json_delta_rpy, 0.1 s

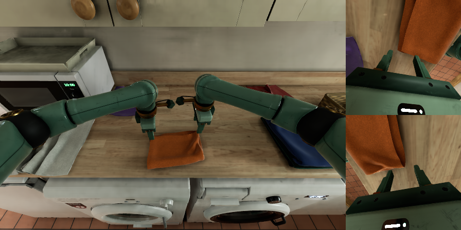R 522 -107 993, 10 1 -100, 99 10 10, 56. L 490 89 992, 10 0 -99, -99 -10 -10, 56. Base. Head 0 46. Camera 120 0 1465, 70 0 -72, 0 -100 0

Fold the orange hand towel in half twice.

{"right": {"position": {"x": -1.0, "y": -0.1, "z": 1.9}}, "left": {"position": {"x": -0.6, "y": -0.1, "z": 1.9}}}
